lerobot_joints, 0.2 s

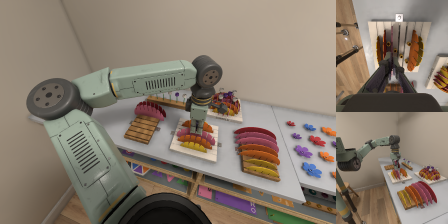R joints -47 106 74 126 66 90 29, 561 -137 98, -2 -5 -100, 93 -36 0, 1. Torso joints 561. Base. Camera 238 -5 514, 72 -4 -70, -6 -100 0
{"j1.pos": -46.6, "j2.pos": 106.4, "j3.pos": 73.7, "j4.pos": 125.9, "j5.pos": 65.7, "j6.pos": 90.4, "j7.pos": 28.6, "grip.pos": 1, "t1.pos": 561.0, "forward.pos": 0.0, "left.pos": 0.0, "turn_left.pos": 0.0}

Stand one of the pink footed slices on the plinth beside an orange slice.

{"j1.pos": -45.6, "j2.pos": 107.1, "j3.pos": 74.7, "j4.pos": 126.1, "j5.pos": 66.5, "j6.pos": 90.5, "j7.pos": 27.7, "grip.pos": 0, "t1.pos": 560.9, "forward.pos": -0.1, "left.pos": -0.2, "turn_left.pos": 0.0}
